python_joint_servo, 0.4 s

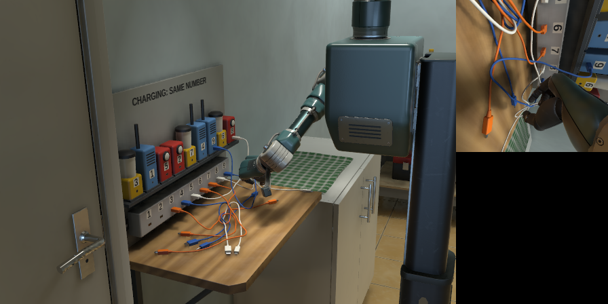R joints 64 59 -114 114 -1 -86 64, 456 -337 60, 8 -75 -65, 99 11 0, 9, tips 15 29 124, 15 64 125, 7 43 74, -10 40 66, -22 39 60. Torso joints 824. Base. Camera -146 1043 625, 43 -85 -29, -90 -44 -3
arm.servo_j([1.123, 1.032, -1.984, 1.998, -0.011, -1.510, 1.125])
arm.gripper.move(0.009)
arm.move_thumb(0.015, 0.029, 0.124)
arm.move_index(0.015, 0.064, 0.125)
arm.move_middle(0.007, 0.043, 0.074)
arm.move_ring(-0.010, 0.040, 0.066)
arm.move_little(-0.022, 0.039, 0.060)
torso.move(0.824)
base.move(0.000, 0.000, 0.000)

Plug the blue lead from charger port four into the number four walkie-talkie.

arm.servo_j([1.085, 1.069, -2.044, 2.009, -0.103, -1.487, 1.177])
arm.gripper.move(0.010)
arm.move_middle(0.007, 0.044, 0.074)
arm.move_ring(-0.010, 0.040, 0.065)
arm.move_little(-0.022, 0.039, 0.059)
